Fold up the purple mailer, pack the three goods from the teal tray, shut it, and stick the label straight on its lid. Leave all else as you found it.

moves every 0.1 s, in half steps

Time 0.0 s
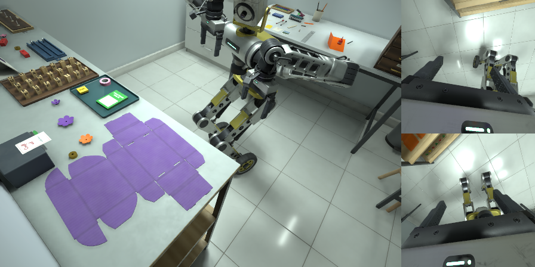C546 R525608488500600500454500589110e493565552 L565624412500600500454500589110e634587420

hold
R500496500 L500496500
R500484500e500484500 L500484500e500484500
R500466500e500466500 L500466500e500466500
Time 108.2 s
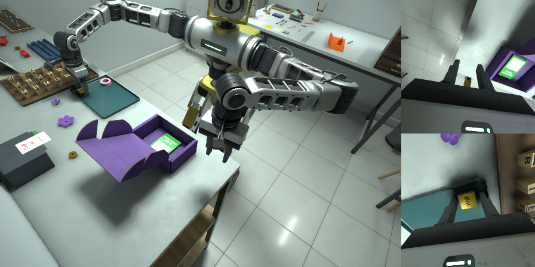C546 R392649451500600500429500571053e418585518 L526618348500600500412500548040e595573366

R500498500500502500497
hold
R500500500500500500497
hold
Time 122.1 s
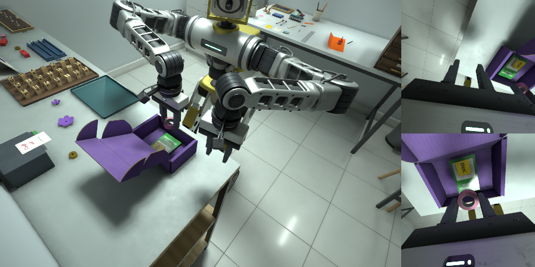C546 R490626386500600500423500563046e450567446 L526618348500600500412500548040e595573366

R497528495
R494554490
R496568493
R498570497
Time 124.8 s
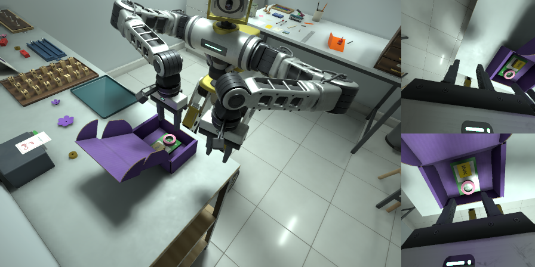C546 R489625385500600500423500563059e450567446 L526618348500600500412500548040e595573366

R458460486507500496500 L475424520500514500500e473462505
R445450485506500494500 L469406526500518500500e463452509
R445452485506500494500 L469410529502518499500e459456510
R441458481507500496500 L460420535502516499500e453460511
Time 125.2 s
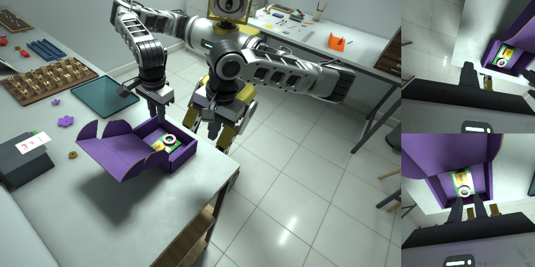C546 R479616382504600504423500563026e450565446 L520601353500600500419500558000e588564368

R431466477505500497500 L450432544500512500500e447452517
R422482474 L439450553500508500500e443450522
R416492472 L433466559e440460521
R422500474 L434480556e441472519
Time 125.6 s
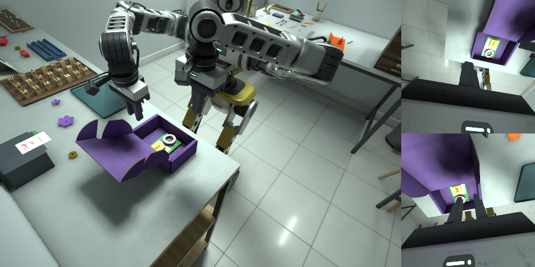C546 R464611376506600507422500563026e453567444 L508589364500600500423500563000e576555371

R427500475 L439484550
R445500480 L455488540
R473500491 L478494521
R493500497
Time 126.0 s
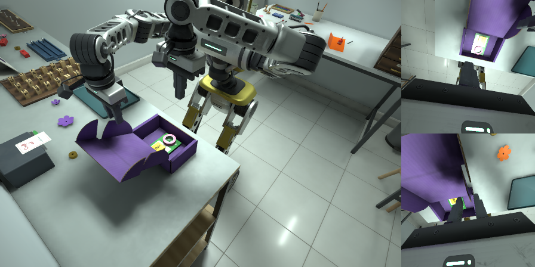C546 R452611373506600507423500563026e460570439 L498587372500600500423500564000e567552374

hold
R500500500500502500500
hold
hold
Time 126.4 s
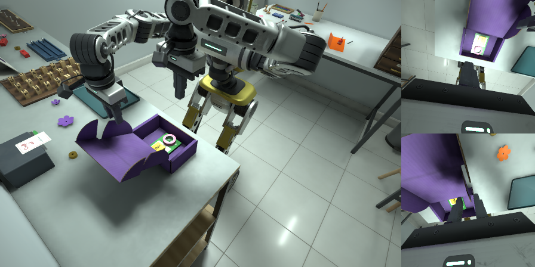C546 R452611373506600507423500564026e460570439 L498587372500600500423500563000e567552374

hold
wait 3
R501516502498500504500
R506534506494498506500
R504542507 L500500500
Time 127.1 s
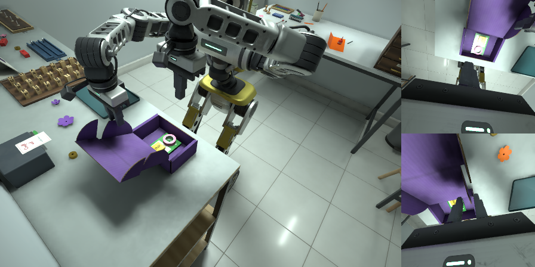C546 R453613373504600506423499564026e455570442 L498587372500600500423500563000e567552374

R502540503
R503532501
R501522502
hold
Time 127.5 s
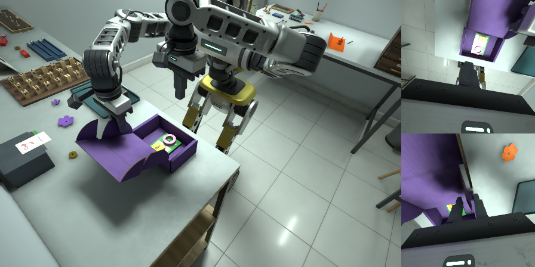C546 R453621374503600504422500563026e451573443 L498587371500600500423500563000e567552374

R500504500
hold
hold
R500500500500500500494
hold
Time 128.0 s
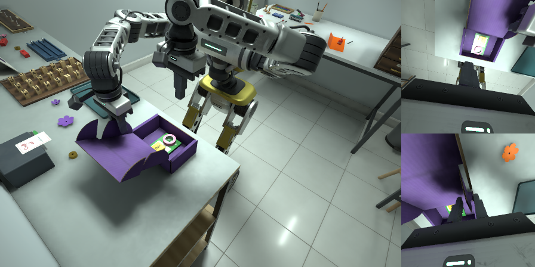C546 R453622374503600504422500563026e451573443 L498587372500600500423500563000e567552374

R500500500500500500494
hold
R500500500500500500496
hold
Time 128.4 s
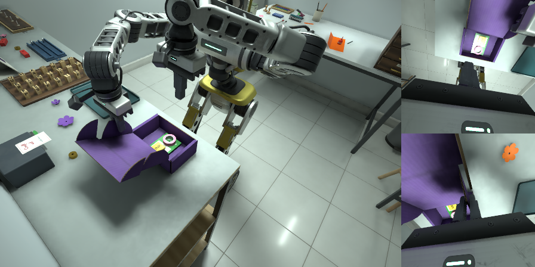C546 R453622374503600504422500563009e451573443 L498587372500600500423500563000e567552374

R500500500500500500497
hold
R500500500500500500497
hold
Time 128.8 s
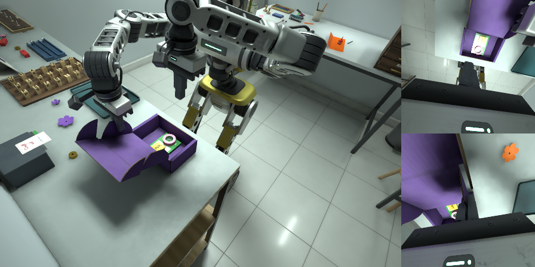C546 R453622374503600504423500563002e451573443 L498587372500600500423500563000e567552374

hold
R502498503493500507504 L478500518
R504494507482500513500 L460498535
R509492514473500522500 L467498530
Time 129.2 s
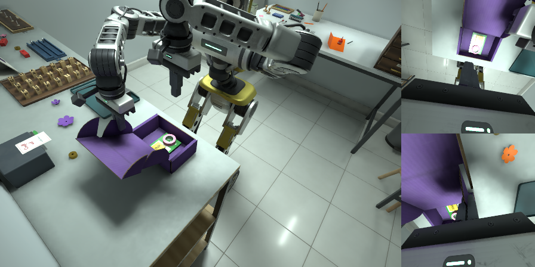C546 R454621374500600500423499563002e447570447 L495587374500600501423500563000e563551375

R512490516468500527500 L488500510497500499500
R517492520462500533500
R519494523457500537500
R522496527455498538500
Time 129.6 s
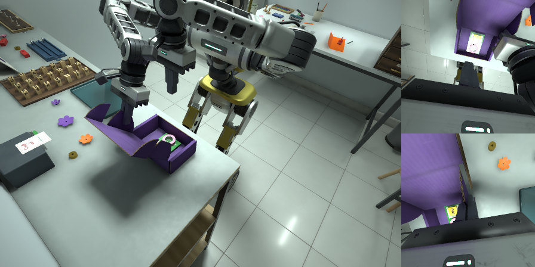C546 R457619378475592470423500564002e438562459 L492586376500600499423501563000e562551376

R522500527458498538500 L500500500
R523504526458500538500
R522508524458500538500
R522512524458500538500
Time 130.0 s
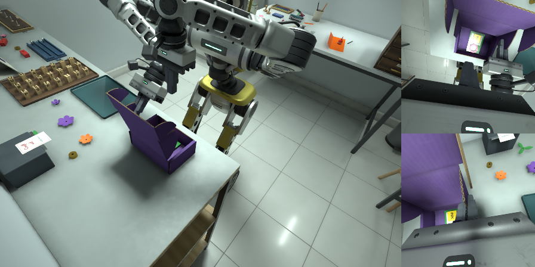C546 R461619383455571446423500564002e439556462 L492586376500600499423501563000e562551376

R519514523457500537500
R518518522457500537500
R516520518459500536500
R516516514466500529500 L500504500
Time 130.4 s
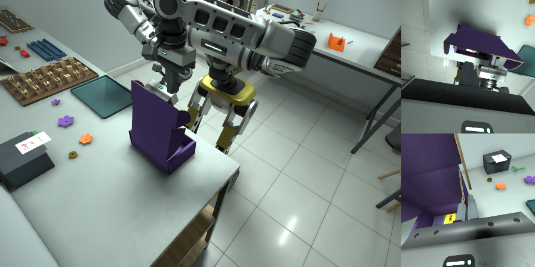C546 R465621388440534427423500563002e448560451 L492586376500600499423501563000e562551376

R510512508478500518500e543518459 L500510500
R503506505489500509500e529502479 L500516500
L500518500
L500514500
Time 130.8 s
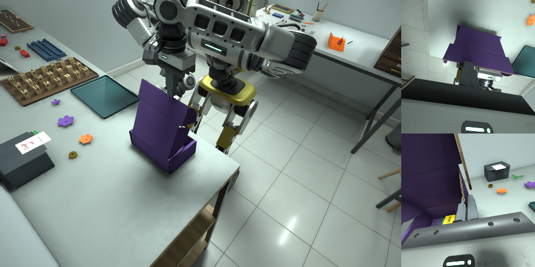C546 R466623390438515423422500563002e454562446 L493589376500600499423501563000e562552375

L500508500
L499504498
hold
L500500500
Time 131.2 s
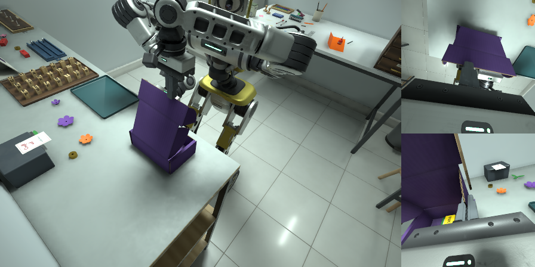C546 R466623390438516423422500563002e454562446 L492591376500600499423501563000e562553375

hold
R500502500500500500524
R500502500506500494500
R504502502513500487500
R509504511518500484500
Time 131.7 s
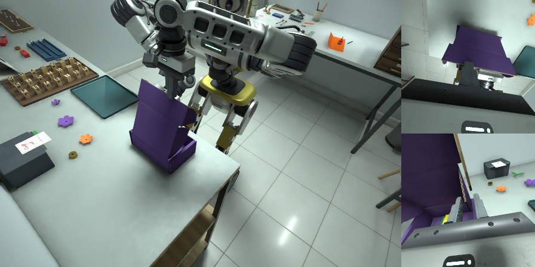C546 R466624390438520424422500563026e452561447 L492590376500600499423501563000e562553375

R516510518522500482500
R522514527527500478500
R524514534532500475500
R520506554537500469500
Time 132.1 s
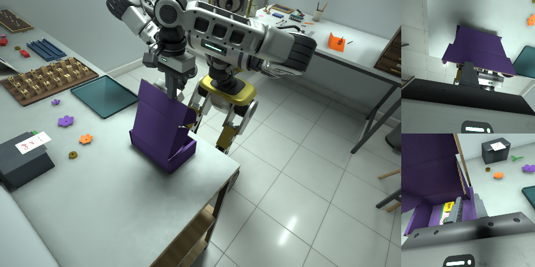C546 R471626396444545431422500563026e448558452 L492590376500600499423501563000e562553375

R509494575543500463500 L501502502
R500490578540500456500 L509506511
R493492568533500448500 L516514521
R486496549526502443500 L525522532
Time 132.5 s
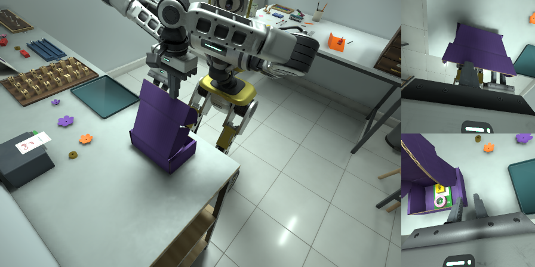C546 R471625411463577448423506564026e433555472 L494592379500600499423501563000e564553374

R480498536518504442500 L531530537e532502491
R478500528514504439500 L536538541e535502492
R474500523512504440500 L537546543e534508490
R473500522512504440500 L537554543e530514488
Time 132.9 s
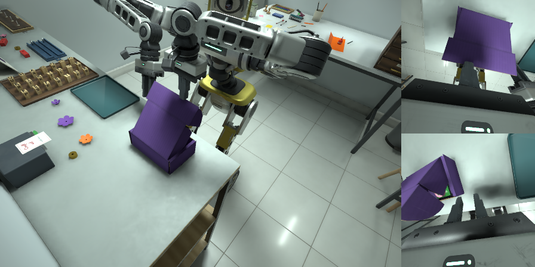C546 R468624417495591458431527567026e421566495 L500598386500600499423501563000e571554372

R475498520510504441500 L536562541e525516487
R485498514506504461500 L532568536e520520487
R494500506 L526572531e513522487
L521574522e506524487
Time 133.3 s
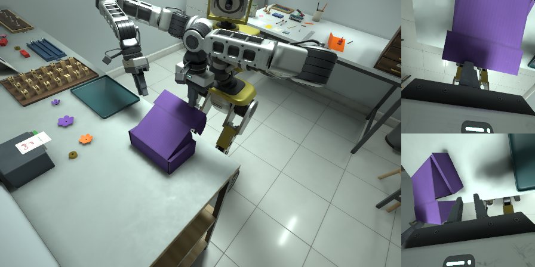C546 R463624420525589463445545571026e418573505 L508614395500600499423501563000e575558370

L516572518e501524487
L510566512e498524489
R500500500 L507556507e496522490
L502544503e495520492
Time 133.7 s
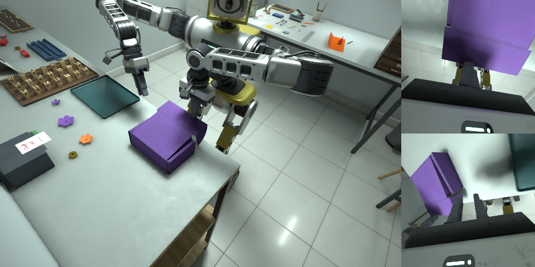C546 R463624420525590463445544571026e418573505 L511628398500600499423501563000e575563368

L501534502e496516493
L500520500e498508497
L500508500e499504498
Le500498500
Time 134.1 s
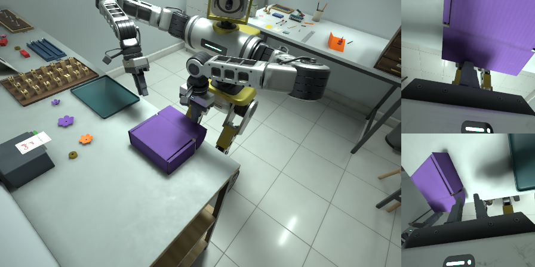C546 R463624420524590463445544571026e418573505 L511632399500600499423501563000e574565367

hold
hold
hold
hold
R522508472513508501540
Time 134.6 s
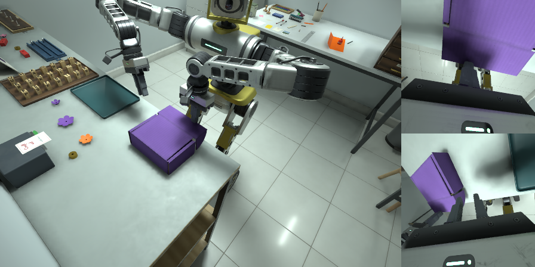C546 R463624420524590463445544571026e418573505 L511632399500600499423501563000e574565367

R543516444527516505540
R553520431530518507540
R553520434528518506540
R550522440525518506500e551478385
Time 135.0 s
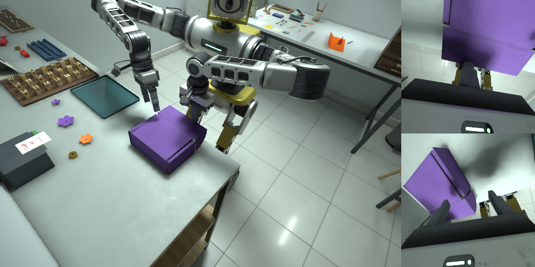C546 R473628407517596479453526584104e424567479 L511632399500600499423501563000e574565367

R545526448521516503500
R531534464509510499500
R517538482498504494500
R506530494
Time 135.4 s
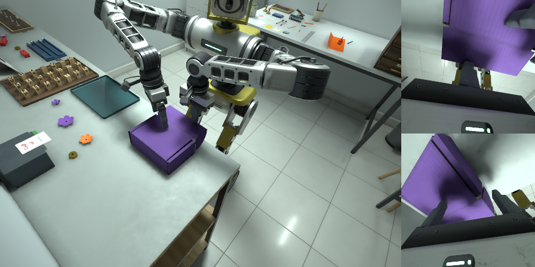C546 R481635400516598487460519590106e431568465 L511632399500600499423501563000e574565367

R501518497
R500512500
R498512501
hold
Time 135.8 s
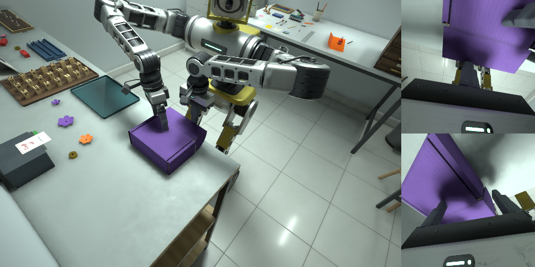C546 R481636399517597485460521589106e430569465 L511632399500600499423501563000e574565367

hold
L500470488505500504540
L501446476508502509540
L502466451513502518540
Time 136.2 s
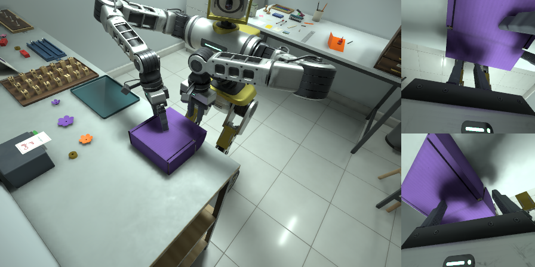C546 R481637399518597484460522589106e430569466 L511627396497600502423496564040e579564367

L503508437518502522540
L497546447521502522533
L492564472517502520500e538550493
L493546488509502511500
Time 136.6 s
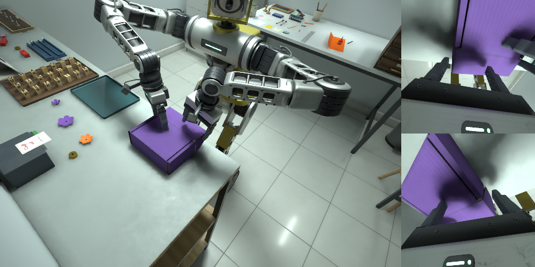C546 R481637399518597484460522589106e430569466 L511633386482597516426476563085e591575365

L498518497502500503500
hold
L500500500
hold
hold
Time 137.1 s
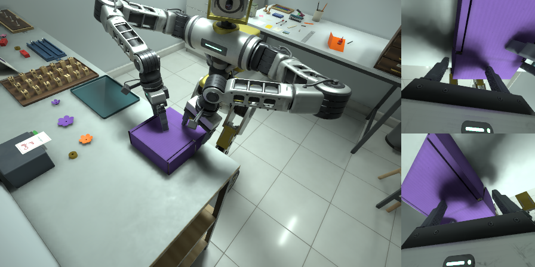C546 R481637399518597484460522589106e430569466 L510636386480597516427474563085e592576365

R500516500494500490500 L496510498504500514500
R502522499483500477500 L493518497507500526500
R503522501482500476500 L494520499505502530500
R503518501488500481500 L494514499500502531500
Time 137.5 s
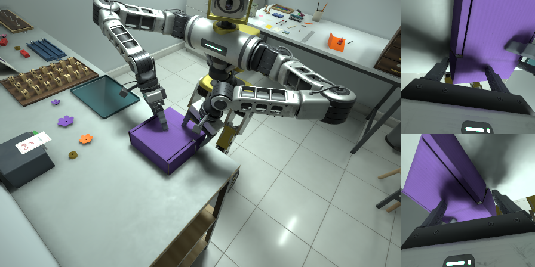C546 R481638399530592473464537586106e425575472 L509638386466592519432462562085e599581365

R501516502494500487500 L496510498498502527500
R501514502497500492500 L496508498495502522500
R501512502500500496500 L495508496492502517500
R501512502500500496500 L496508498492502514500
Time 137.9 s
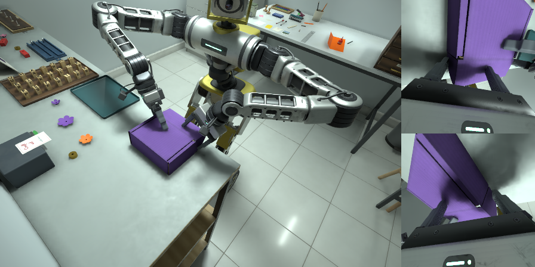C546 R482639398537587467467545583106e422579476 L508640385451585517440453565085e607585368

R501512502498498494500 L496508498498502511500
R501512502497498492500 L497508499505504508500
R501512502498500494500 L497508499507504507500
R501512502500500496500 L497506499505502504500
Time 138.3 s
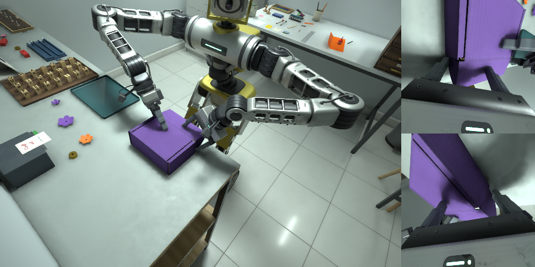C546 R482640398542583464469551581106e421582478 L508641385444581519446447565086e610587369

hold
hold
L499504498500500500500
hold
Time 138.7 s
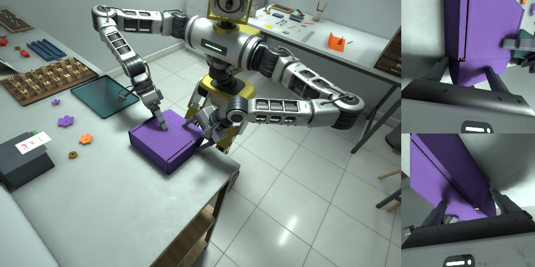C546 R482640398543582463470552580106e421583479 L508641385443580520446446565086e610587369

hold
R498508504508500505500e505488490 L504500502510498482500
R498506504510500508500e510480482 L507494503515498467500
R496504505515500512500 L506492501506498468500
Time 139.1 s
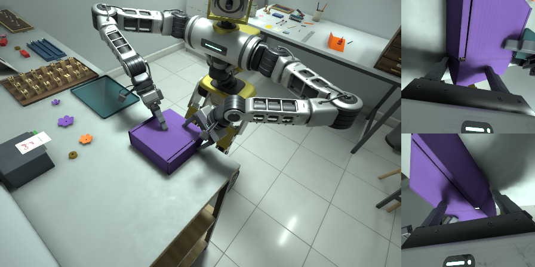C546 R482640398542583463470551581106e421580478 L509640386449583523442447562085e607586367

R496504505516500514500 L503494498494496480500
L502498499492498495500
R499510503506500501500 L499502498496500505500
R499512503501500497500 L499504498500500507500
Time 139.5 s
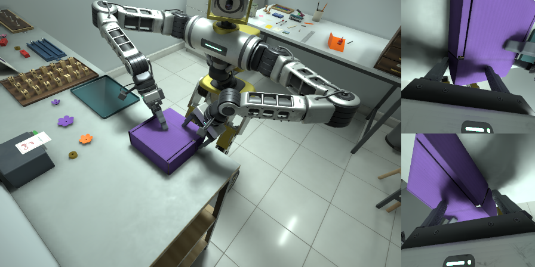C546 R482639398536587468467544583106e423578475 L509639386458588521436455562085e604584367

R499512503501500497500 L499504498
L500504500501500502500
hold
L500502500
